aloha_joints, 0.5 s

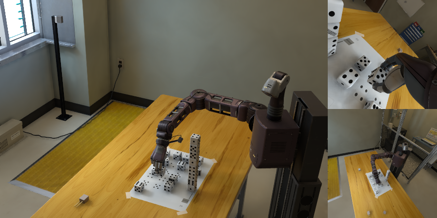R joints 91 41 -103 92 103 -42 -22, 533 -70 79, 0 -1 -100, 40 92 0, 33, tips 13 15 105, 20 60 105, 6 60 105, -8 34 49, -18 34 44. Torso joints 607. Base. Camera 661 1537 1261, -7 -88 -47, -100 7 2
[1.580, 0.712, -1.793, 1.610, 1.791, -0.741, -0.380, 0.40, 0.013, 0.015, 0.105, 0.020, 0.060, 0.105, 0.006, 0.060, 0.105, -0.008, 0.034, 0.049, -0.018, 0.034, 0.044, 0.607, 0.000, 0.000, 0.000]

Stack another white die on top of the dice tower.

[1.819, 0.757, -1.734, 1.776, 1.847, -0.907, -0.175, 0.22, 0.014, 0.031, 0.102, 0.019, 0.052, 0.104, 0.005, 0.052, 0.103, -0.009, 0.035, 0.047, -0.018, 0.034, 0.044, 0.607, 0.000, 0.000, 0.000]
